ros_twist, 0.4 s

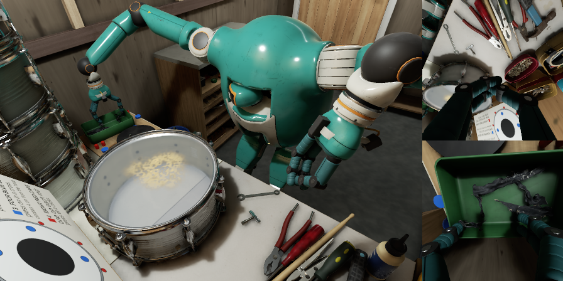R 366 -615 810, -3 0 -100, 99 -16 -3, 94, tips 0 -60 144, 12 51 147, -12 51 147. L 410 290 1029, 31 -26 -91, 74 67 6, 0, tips 0 -1 139, 12 7 141, -12 1 145. Base. Camera 718 377 1378, -55 -54 -64, -65 75 -7

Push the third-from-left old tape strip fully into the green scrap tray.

right_twist: {linear: {x: 0.016, y: -0.004, z: 0.000}, angular: {x: -0.01, y: 0.00, z: 0.10}}
right_gripper: {position: 0.087}
right_thumb: {thumb_x: 0.000, thumb_y: 0.013, thumb_z: 0.001}
right_index: {index_x: 0.000, index_y: 0.000, index_z: 0.000}
right_middle: {middle_x: 0.000, middle_y: 0.000, middle_z: 0.000}
left_twist: {linear: {x: 0.000, y: 0.000, z: 0.000}, angular: {x: 0.00, y: 0.00, z: 0.00}}
left_gripper: {position: 0.000}
left_thumb: {thumb_x: 0.000, thumb_y: 0.000, thumb_z: 0.000}
left_index: {index_x: 0.000, index_y: 0.000, index_z: 0.000}
left_middle: {middle_x: 0.000, middle_y: 0.000, middle_z: 0.000}
cmd_vel: {linear: {x: 0.000, y: 0.000}, angular: {z: 0.000}}
